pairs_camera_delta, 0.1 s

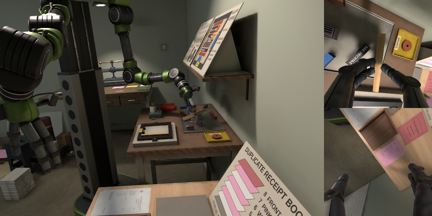R -295 109 476, 7 95 29, 86 9 -50, 126, tips 0 -75 146, 12 74 147, -12 74 147. L 177 24 1162, 36 93 10, 15 5 -99, 10, tips 0 14 145, 12 -13 147, -12 -13 147. Base. Camera 473, -7 -96 -29

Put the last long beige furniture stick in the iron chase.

R: position x=+0 y=+0 z=+0 | L: position x=-63 y=+1 z=+2 rotation rx=+4.3 ry=+1.3 rz=+5.1 grip=-10 thumb thumb_x=+0 thumb_y=-10 thumb_z=-4 index index_x=+0 index_y=+8 index_z=-3 middle middle_x=+0 middle_y=+9 middle_z=-3 | base forward=+0 left=+0 turn_left=+0.0
